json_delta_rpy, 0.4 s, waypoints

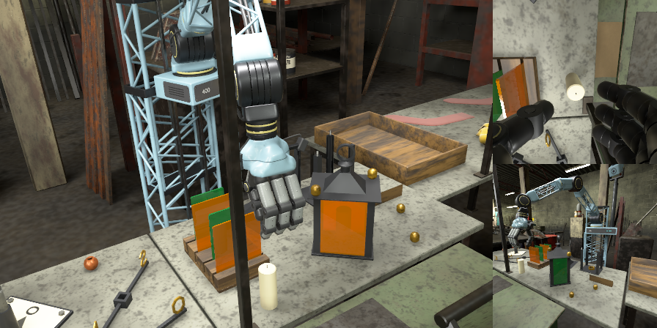R 795 -464 990, 9 -5 -99, 93 -34 10, 50, tips 0 -38 176, 30 35 178, 0 35 178, -30 35 178. Base. Camera 1317 -1059 1486, -63 65 -42, 74 67 -6

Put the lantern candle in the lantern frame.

{"arm": {"position": {"x": 8.8, "y": -17.9, "z": -73.9}, "rotation": {"roll": 3.0, "pitch": 5.3, "yaw": 2.2}, "thumb": {"thumb_x": 0.0, "thumb_y": 0.1, "thumb_z": 0.1}, "index": {"index_x": 0.0, "index_y": 0.8, "index_z": -0.2}, "middle": {"middle_x": 0.0, "middle_y": 0.8, "middle_z": -0.2}, "ring": {"ring_x": 0.0, "ring_y": 0.8, "ring_z": -0.2}}, "base": {"forward": -0.1, "left": 0.0, "turn_left": 0.0}}
